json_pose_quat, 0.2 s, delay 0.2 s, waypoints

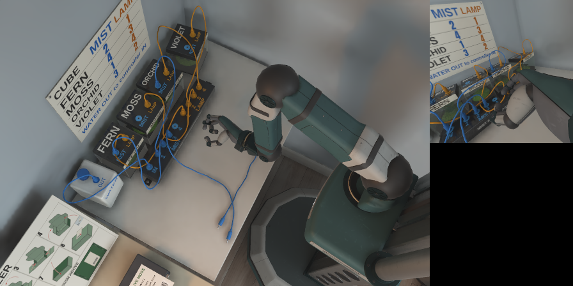R 559 55 132, 64 58 -49, 69 -72 5, 12, tips 17 28 106, 18 66 108, 6 44 74. Base. Camera 253 469 1361, 19 -31 -93, -83 -56 2
{"arm": {"position": [0.559, 0.055, 0.132], "rotation": [0.166, -0.797, -0.336, -0.475], "gripper": 0.012, "thumb": [0.017, 0.028, 0.106], "index": [0.018, 0.066, 0.108], "middle": [0.006, 0.044, 0.074]}, "base": [0.000, 0.000, 0.000]}

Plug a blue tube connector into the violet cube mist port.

{"arm": {"position": [0.483, 0.112, 0.152], "rotation": [0.171, -0.794, -0.438, -0.385], "gripper": 0.013, "thumb": [0.017, 0.027, 0.106]}}
